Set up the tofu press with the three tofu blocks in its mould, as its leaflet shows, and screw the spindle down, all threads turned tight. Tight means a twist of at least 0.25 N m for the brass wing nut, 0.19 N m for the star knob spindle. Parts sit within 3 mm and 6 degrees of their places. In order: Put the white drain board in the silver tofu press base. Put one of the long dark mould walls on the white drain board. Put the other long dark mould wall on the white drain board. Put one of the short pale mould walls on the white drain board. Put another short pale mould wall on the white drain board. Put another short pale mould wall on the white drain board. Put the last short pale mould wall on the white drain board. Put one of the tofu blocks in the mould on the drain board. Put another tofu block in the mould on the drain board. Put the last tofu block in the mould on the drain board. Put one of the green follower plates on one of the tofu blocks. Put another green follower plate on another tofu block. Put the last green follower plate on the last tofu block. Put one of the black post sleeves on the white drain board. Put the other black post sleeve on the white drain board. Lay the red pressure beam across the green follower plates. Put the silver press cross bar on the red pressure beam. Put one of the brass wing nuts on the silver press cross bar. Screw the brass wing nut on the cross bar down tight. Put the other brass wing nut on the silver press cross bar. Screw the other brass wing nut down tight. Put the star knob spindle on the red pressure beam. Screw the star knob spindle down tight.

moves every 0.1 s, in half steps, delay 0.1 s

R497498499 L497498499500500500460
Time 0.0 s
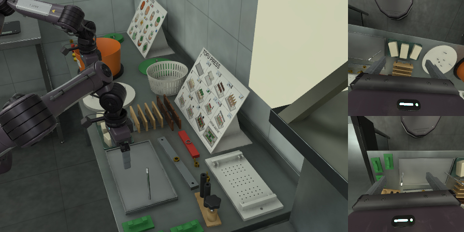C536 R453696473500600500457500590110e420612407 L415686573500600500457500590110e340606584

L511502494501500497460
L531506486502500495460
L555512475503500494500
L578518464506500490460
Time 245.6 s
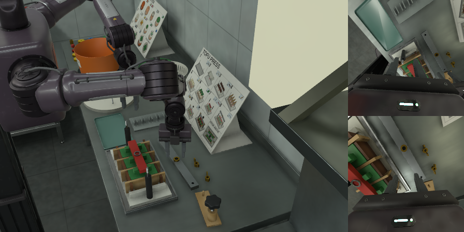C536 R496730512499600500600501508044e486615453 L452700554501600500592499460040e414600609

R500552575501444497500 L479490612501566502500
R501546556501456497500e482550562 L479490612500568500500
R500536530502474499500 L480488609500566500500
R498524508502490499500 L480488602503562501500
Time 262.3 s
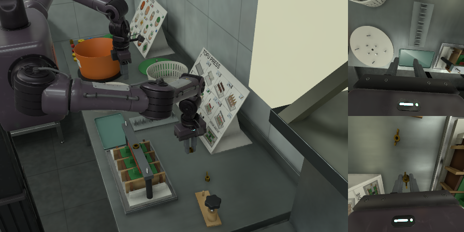C536 R506729523500600500412500453017e484633458 L442697602500600500535500406040e375603623

R432414517498480501500e507440501
R423426521501476502500e506424515
R413442524501472502500e498420526 Le506498499
R402460526500470500500e492432536
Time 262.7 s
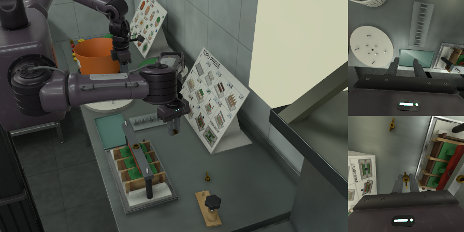C536 R490713528500600500422500437017e485617459 L442697602500600500535500406040e375603623

R396470527500468500500e487456543 Le509502500
R393476529499466503500e487482543
R393478529501466502500e480476552
R397476529500466500500e477464554
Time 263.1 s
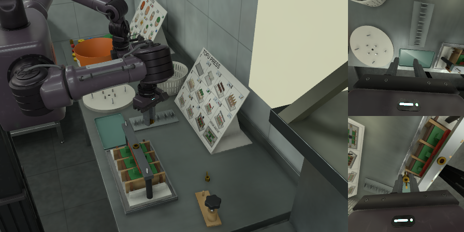C536 R466707535500600500441500419017e482609469 L442697602500600500535500406040e376604623

R401480524500470500500e473474555
R422488520501476502500e480494543
R448498513501484502500e487506530
R474510503500492500500e493510517
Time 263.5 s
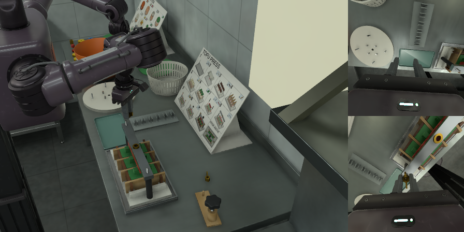C536 R449705540500600500457500410017e477606478 L442697602500600500535500406040e376603623

R492516498e495508512
R499514498
R499510498
R499506498
